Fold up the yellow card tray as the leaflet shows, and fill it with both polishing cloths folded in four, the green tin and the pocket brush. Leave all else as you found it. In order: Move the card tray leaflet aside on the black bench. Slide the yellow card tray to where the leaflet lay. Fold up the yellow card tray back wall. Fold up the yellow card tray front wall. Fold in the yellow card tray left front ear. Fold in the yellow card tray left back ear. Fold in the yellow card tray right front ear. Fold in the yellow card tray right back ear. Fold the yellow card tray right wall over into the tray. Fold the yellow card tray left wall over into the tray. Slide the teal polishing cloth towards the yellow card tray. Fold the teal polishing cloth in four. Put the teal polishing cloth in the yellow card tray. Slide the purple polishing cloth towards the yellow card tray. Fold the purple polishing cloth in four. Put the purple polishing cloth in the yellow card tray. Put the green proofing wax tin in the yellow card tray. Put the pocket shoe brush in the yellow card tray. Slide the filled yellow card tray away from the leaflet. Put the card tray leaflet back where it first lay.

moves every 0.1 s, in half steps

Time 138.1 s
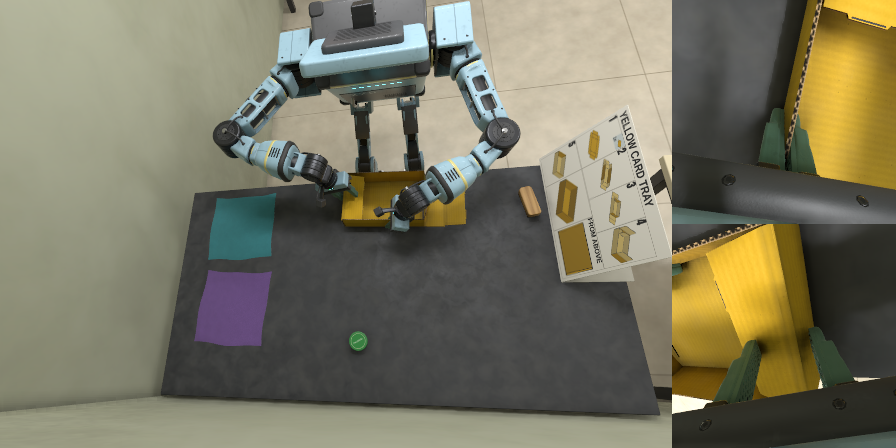C565 R450793397531595496406531509048e364737435 L481802372458591505511500599002e570751408

hold
R498510498503500512496
R498516498503500524491
R496518500503500526500
R494520500503500520492
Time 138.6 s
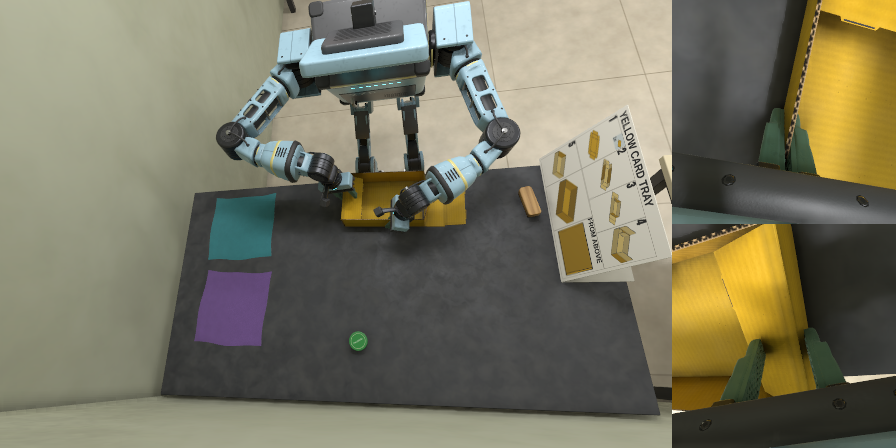C565 R450794397519598497402519510039e369735430 L481802372458591505511500599002e570751408

R494522500503500516500
R496522498503498514492
R492522498503498514500
R494520498503500512491
R492520498503500510500
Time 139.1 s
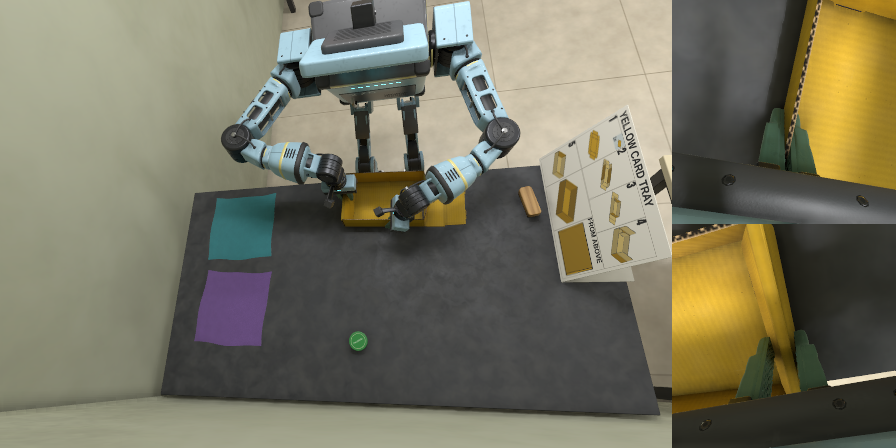C565 R448797397505600499401505510020e374734427 L481802372458591505511500599002e570751408

R494520498502500506492
R490520499502500506500
R488522501502500506500
R488522501502500506504
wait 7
R490516499
